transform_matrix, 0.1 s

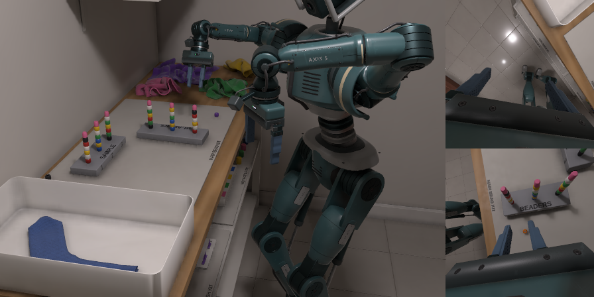R 316 -402 184, 30 41 -86, 81 -58 1, 33. L 427 311 278, 0 0 -100, 0 -100 0, 110. Base. Camera 942 1213 805, -37 -81 -46, -91 41 1
right matrix: 0.499 0.812 0.304 0.316 0.702 -0.584 0.407 -0.402 0.508 0.010 -0.861 0.184; gripper: 0.033
left matrix: 1.000 0.000 0.000 0.427 0.000 -1.000 0.000 0.311 0.000 0.000 -1.000 0.278; gripper: 0.110
base: 0.000 0.000 0.000

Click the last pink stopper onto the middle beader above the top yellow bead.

right matrix: 0.500 0.813 0.298 0.309 0.704 -0.582 0.407 -0.404 0.504 0.006 -0.864 0.183
left matrix: 1.000 0.000 0.000 0.428 0.000 -1.000 0.000 0.311 0.000 0.000 -1.000 0.278
